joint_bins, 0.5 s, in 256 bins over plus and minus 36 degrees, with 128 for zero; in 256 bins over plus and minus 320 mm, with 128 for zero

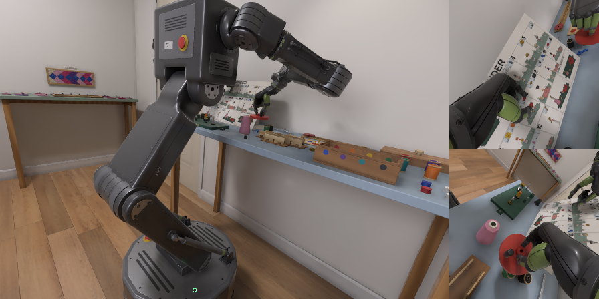R joints 61 38 -68 105 92 -69 -38, 404 -54 905, 0 0 -100, -12 99 0, 9, tips 15 30 124, 16 63 125, 7 45 62, -10 43 56, -22 41 51. L joints 55 63 -44 109 81 -71 -2, 484 263 994, 1 0 -100, -77 64 0, 13, tips 15 -27 124, 15 -67 125, 6 -44 74, -10 -41 66, -21 -40 60. Torso joints 422. Base. Camera -481 -636 1005, 71 64 -28, 69 -72 9

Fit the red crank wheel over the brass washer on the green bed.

137 50 109 107 131 106 105 0 128 128 128 128 128 128 128 128 128 128 128 128 128 128 128 128 128 128 128 128 128 128 33 128 128 128 128 128 128 128 128 128 128 128 128 128 128 128 128 128 128 128
